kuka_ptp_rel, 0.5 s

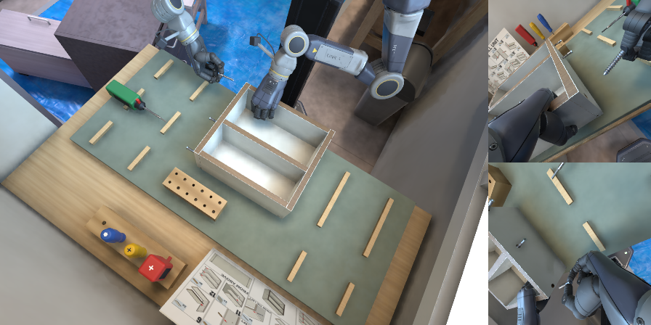R joints 86 64 -121 108 99 -51 91, 326 -108 132, -10 98 -17, 21 -15 -97, 0, tips 17 34 107, 19 52 108, 6 44 67, -10 42 60, -21 41 54. L joints 56 18 -118 112 -15 -87 61, 331 26 65, -5 0 -100, -100 5 5, 10, tips 13 -32 124, 16 -57 125, 3 -58 125, -13 -58 122, -30 -55 109. Torso joints 682. Base. Camera 798 170 840, -34 -12 -93, -49 87 7

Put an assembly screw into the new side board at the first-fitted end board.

R: PTP_REL {A1 1.58, A2 -4.74, A3 -5.12, A4 -1.40, A5 -0.32, A6 3.97, A7 7.52}
L: PTP_REL {A1 0.00, A2 0.01, A3 -0.07, A4 -0.01, A5 -0.04, A6 -0.01, A7 0.06}
L: GRIP(0.0)
